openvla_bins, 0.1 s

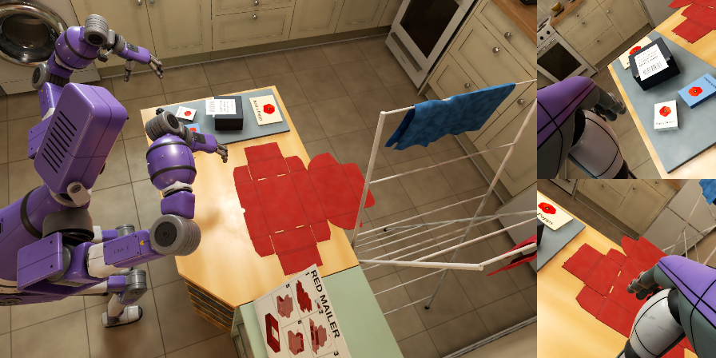R -203 -70 1153, -11 50 86, 95 -20 24, 96, tips 15 -12 123, 21 106 124, 4 106 125, -13 107 122. L -449 -367 1308, -11 50 86, -95 20 -24, 96, tips 15 12 123, 21 -106 124, 4 -106 125, -13 -107 122. Base. Camera 1986, 11 -50 -86

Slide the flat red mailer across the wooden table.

128 128 128 128 128 128 255 128 128 128 128 128 128 128 128 128 128 128 128 128 128 128 128 128 128 255 128 128 128 128 128 128 128 128 128 128 128 128 134 117 130
